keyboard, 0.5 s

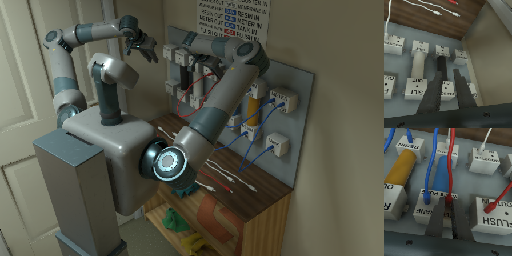R 128 597 1425, 51 76 40, -62 1 78, 14. L -197 544 1528, 26 76 59, -92 0 39, 24. Base. Camera 1042, -1 52 85, 100 2 0

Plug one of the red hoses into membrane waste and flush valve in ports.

R> a10 f3 s5 k1 q1 j1 x14 L> d1 f1 w1
